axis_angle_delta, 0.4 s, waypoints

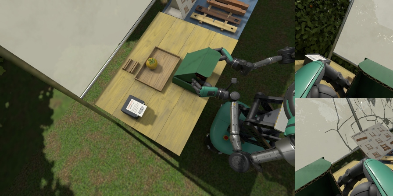R 548 -95 954, 85 40 -34, 50 -81 30, 5, tips 15 36 124, 26 61 128, 6 51 124, -10 43 56, -22 42 51. L 548 96 950, 83 -42 -36, -53 -79 -31, 4, tips 16 -36 124, 25 -59 128, 6 -51 125, -10 -43 56, -22 -42 51. Base. Camera 520 545 1809, 25 -24 -94, -86 -50 -10

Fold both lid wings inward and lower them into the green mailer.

right position: -0.4 0.1 -1.9; rotation: -0.29 -0.16 0.94 3.8; gripper: 0.0; thumb: -0.2 1.2 -0.4; index: -0.4 -1.8 -0.6; middle: 0.0 -0.4 -0.2; ring: 0.0 -0.1 0.0; little: 0.1 -0.1 0.0
left position: -0.7 0.0 -1.9; rotation: 0.15 -0.10 -0.98 3.4; gripper: 0.0; thumb: -0.2 -1.4 -0.5; index: -0.3 1.7 -0.6; middle: -0.1 0.6 -0.3; ring: -0.1 0.0 0.1; little: 0.0 0.0 0.0
base: 0.0 0.0 0.0
